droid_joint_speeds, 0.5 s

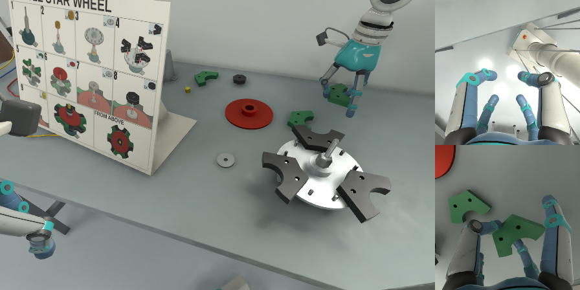R joints 33 82 -61 96 -98 59 -38, 376 -507 63, 3 1 -100, -49 -87 -3, 30, tips 0 -22 123, 76 0 122, 0 21 122, -77 0 122. L joints 77 39 -93 128 -110 75 2, 281 114 129, 0 0 -100, -25 -97 0, 50, tips 0 31 123, 32 0 123, 0 -32 123, -31 0 123. Torso joints 587. Base. Head -29 47. Camera 146 -38 330, 60 -33 -73, -48 -88 0

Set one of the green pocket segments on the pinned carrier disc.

[0.05, 0.02, -0.04, 0.27, -0.13, 0.08, -0.42, 0.88, 0.000, 0.000, 0.000, 0.000, 0.000, 0.000, 0.000, 0.004, 0.002, 0.000, 0.000, 0.000, 0.00, 0.00, 0.00, 0.00, 0.00, 0.00, 0.00, 0.60, 0.000, 0.000, 0.000, 0.000, 0.000, 0.000, 0.000, 0.000, 0.000, 0.000, 0.000, 0.000, 0.000, 0.000, 0.000, 0.000, 0.00, 0.00]
